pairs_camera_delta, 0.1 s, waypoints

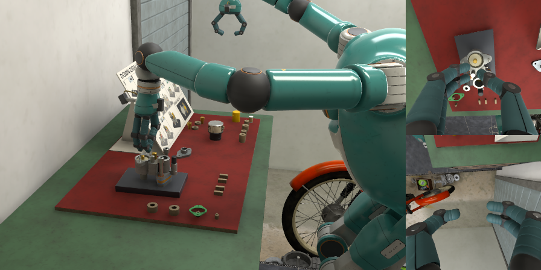R 106 -407 1779, -3 92 39, -98 -10 16, 42, tips 0 -30 129, 12 29 130, -12 29 130. L -149 26 1157, -7 94 34, 37 -29 88, 11, tips 0 15 146, 12 -14 147, -12 -13 146. Base. Camera 610, 2 -92 -39

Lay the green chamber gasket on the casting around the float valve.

R: position x=+0 y=+0 z=-1 rotation rx=-0.6 ry=+0.6 rz=+0.1 grip=-1 thumb thumb_x=+0 thumb_y=+0 thumb_z=+0 index index_x=+0 index_y=+0 index_z=+0 middle middle_x=+0 middle_y=+0 middle_z=+0 | L: position x=+16 y=-4 z=-18 rotation rx=+2.7 ry=-21.5 rz=-10.7 grip=+1 thumb thumb_x=+0 thumb_y=+1 thumb_z=+0 index index_x=+0 index_y=+0 index_z=+0 middle middle_x=+0 middle_y=+0 middle_z=+0 | base forward=+1 left=+0 turn_left=+0.0
